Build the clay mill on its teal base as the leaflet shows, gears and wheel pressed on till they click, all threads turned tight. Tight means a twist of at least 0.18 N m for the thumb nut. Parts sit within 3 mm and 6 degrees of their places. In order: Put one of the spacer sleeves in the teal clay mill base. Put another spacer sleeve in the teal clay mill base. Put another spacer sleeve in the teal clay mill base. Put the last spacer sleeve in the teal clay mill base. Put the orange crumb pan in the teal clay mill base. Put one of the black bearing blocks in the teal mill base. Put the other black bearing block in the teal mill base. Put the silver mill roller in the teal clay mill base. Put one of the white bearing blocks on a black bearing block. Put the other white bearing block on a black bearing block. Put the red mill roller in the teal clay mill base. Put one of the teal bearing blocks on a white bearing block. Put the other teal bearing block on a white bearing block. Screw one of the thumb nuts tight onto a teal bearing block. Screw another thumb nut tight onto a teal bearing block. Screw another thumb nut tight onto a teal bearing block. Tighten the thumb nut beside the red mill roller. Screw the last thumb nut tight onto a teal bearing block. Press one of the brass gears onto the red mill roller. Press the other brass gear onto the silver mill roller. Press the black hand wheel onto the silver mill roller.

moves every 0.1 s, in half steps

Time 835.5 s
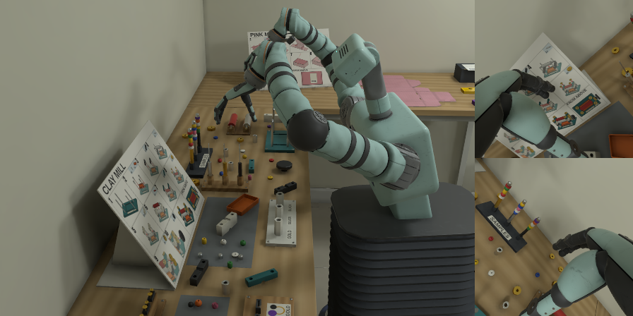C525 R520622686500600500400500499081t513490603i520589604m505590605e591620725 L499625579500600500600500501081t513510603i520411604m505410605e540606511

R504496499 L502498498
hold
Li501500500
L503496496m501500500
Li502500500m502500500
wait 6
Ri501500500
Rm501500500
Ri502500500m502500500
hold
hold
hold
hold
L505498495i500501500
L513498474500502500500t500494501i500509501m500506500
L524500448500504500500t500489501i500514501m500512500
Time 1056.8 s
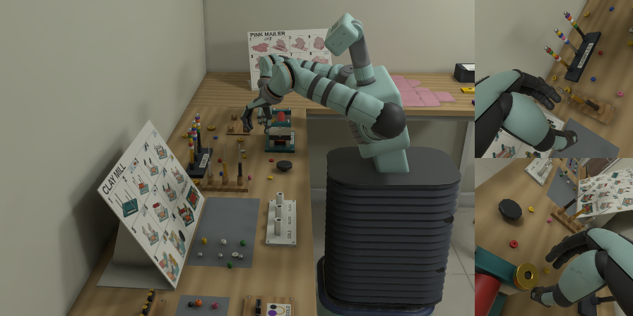C525 R524665681500600500465500407036t513515605i520563605m505564605e546640772 L515639596500600500586500449040t512487604i520434605m505434605e596616550

hold
hold
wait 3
R504496501
hold
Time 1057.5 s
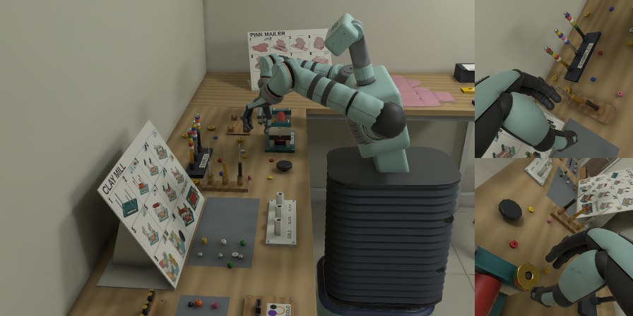C525 R524665681500600500464500407036t513515605i520563605m505564605e546640772 L515639596500600500586500449040t512487604i520434605m505434605e596616550

hold
hold
R513496498
R523496496
R526496493
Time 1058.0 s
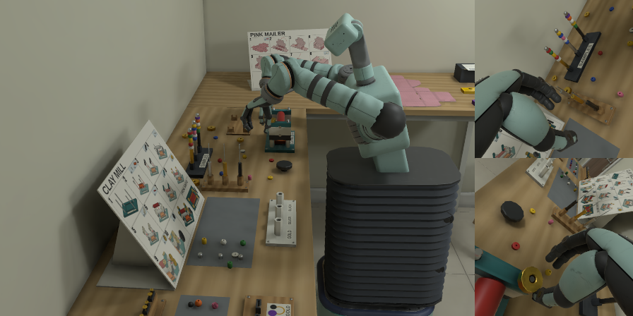C525 R525665680500600500464500407036t509515604i520563605m505564605e546640772 L514639596500600500586500449040t512487604i520434605m505434605e596616550

R526496493
R522496494t508501500
Rt513501500
Rt516502501
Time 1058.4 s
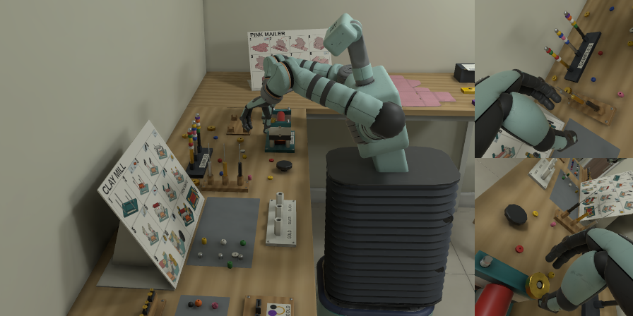C525 R528665679500600500465500406038t502513603i520563605m505564605e546639772 L514639596500600500586500449040t512487604i520434605m505434605e596616550

R511496498t518503501
Rt520504501
R517496497t521505500
R525496495t522506500
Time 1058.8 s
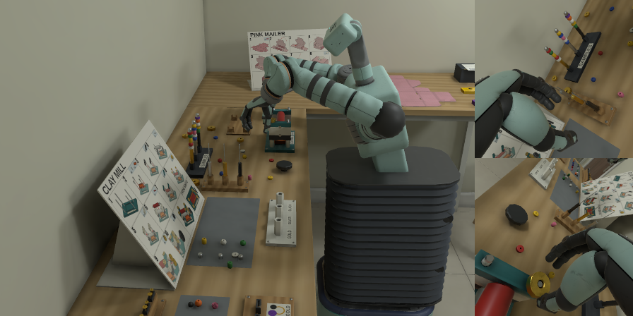C525 R528666680500600500465500406042t505509604i520563605m505564605e546639772 L514639596500600500586500449040t512487604i520434605m505434605e596616550

R532496494t524507500
R526494493t518513499
Rt499505500
Rt490499501
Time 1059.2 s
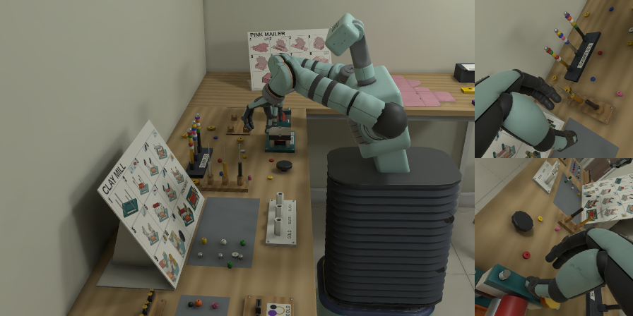C525 R533665678500600500465500406032t524519604i520563605m505564605e546638772 L515639596500600500586500449040t512487604i520434605m505434605e596616550

R499500504t488497501
Rt491497500
hold
Rt496498500
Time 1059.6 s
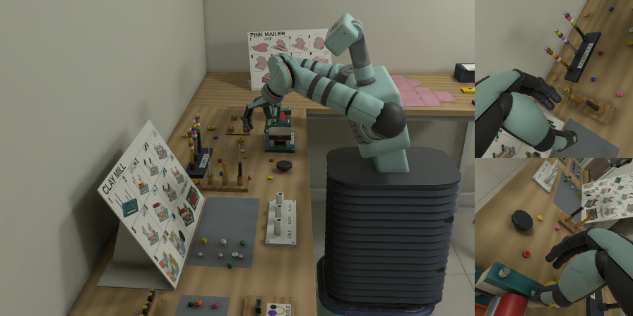C525 R532665678500600500464500407035t514516604i520563605m505564605e546638772 L515639596500600500586500449040t512487604i520434605m505434605e596616550

R508496501
R521496506t497499500
R529498518t499500500
R532498536t501500500
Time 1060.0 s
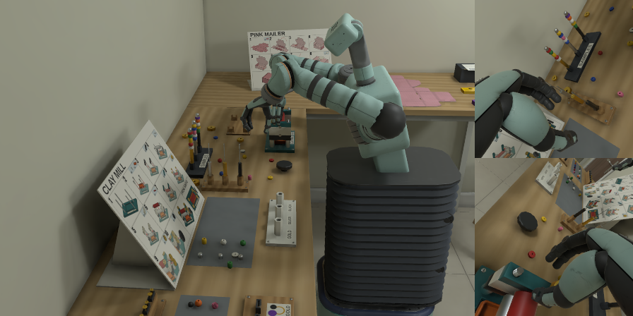C525 R537665681500600500464500407036t512515604i520563605m505564605e547637774 L514639596500600500586500449040t512487604i520434605m505434605e596616550

R524496537
R510496522
R501498506
R498498500
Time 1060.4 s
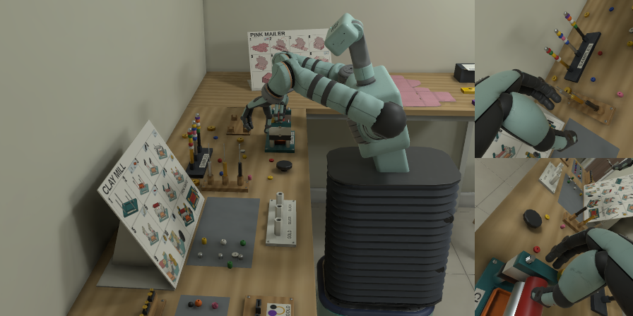C525 R538665685500600500464500407036t513515605i520563605m505564605e550637778 L515639596500600500586500449040t512487604i520434605m505434605e596616550

hold
hold
hold
R493496507
R484498509
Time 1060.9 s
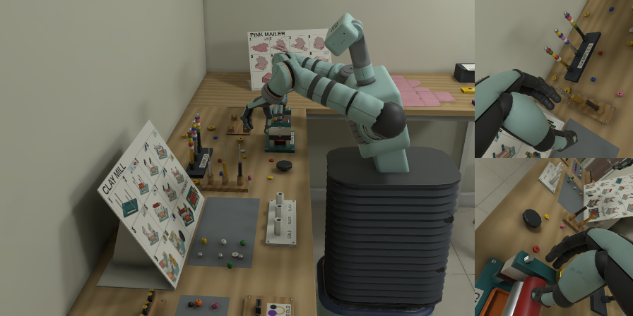C525 R537665685500600500464500407036t513515605i520563605m505564605e550637779 L515639596500600500586500449040t512487604i520434605m505434605e596616550

R482498509
R482498511
R484498509m498498500
hold
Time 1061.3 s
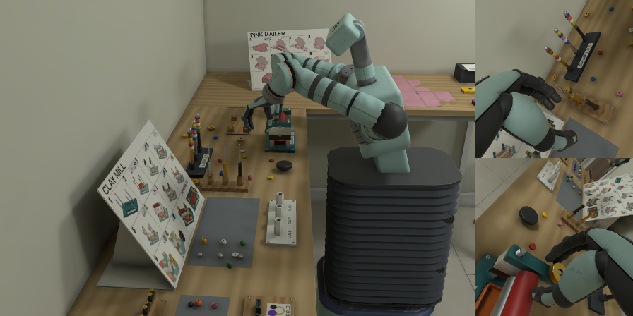C525 R535665686500600500465500406039t513515605i520563605m508569606e550638779 L515639596500600500586500449040t512487604i520434605m505434605e595617550

Rm497492499
Rm497490499
R501498504m497489499
R495498495m498487498
